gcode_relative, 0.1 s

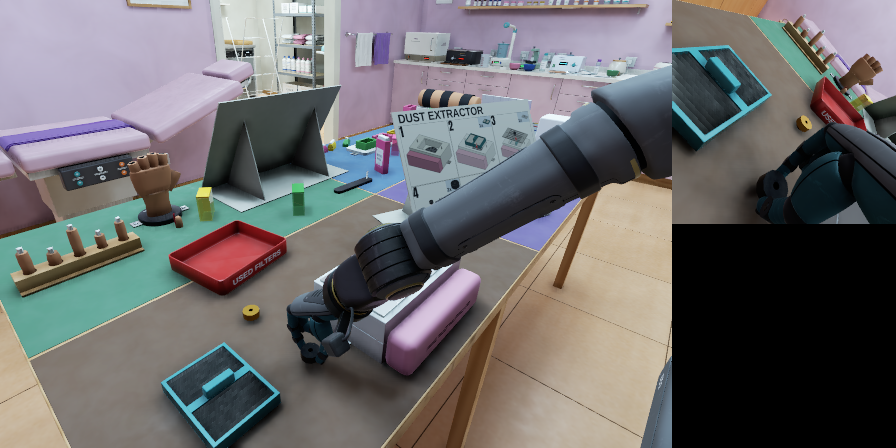R 537 258 29, 0 0 -100, 100 8 0, 13, tips 13 21 104, 12 56 105, 5 38 53. Base. Camera 254 505 428, 61 -63 -47, -71 -70 2

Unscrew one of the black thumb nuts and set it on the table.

G91 G1 X0.0 Y0.0 Z0.0 A0.0 B0.0 C0.0 S0.0
